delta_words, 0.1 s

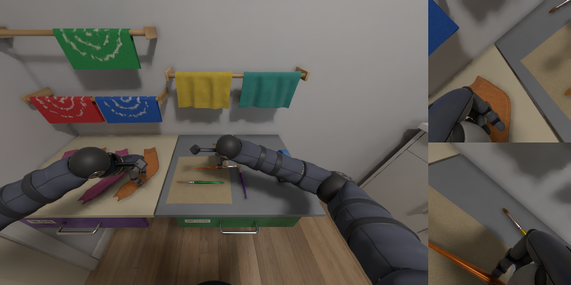R 25 468 420, 0 100 0, -2 0 100, 2, tips 16 33 125, 16 55 126, 6 45 63, -10 44 56, -22 42 51. L -270 439 332, 0 100 0, 0 0 -100, 7, tips 15 -31 124, 15 -63 126, 6 -43 74, -10 -40 66, -21 -39 59. Base. Head 0 39. Camera 1316, 0 63 78, 100 0 0

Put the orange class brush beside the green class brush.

R left 6 down 1 near 2 cw 1 close 2t501512497i502487495m500500500r500500500l500500500 L right 0 close 1t500501500i500500500m500500500r500500500l500500500 B500500500
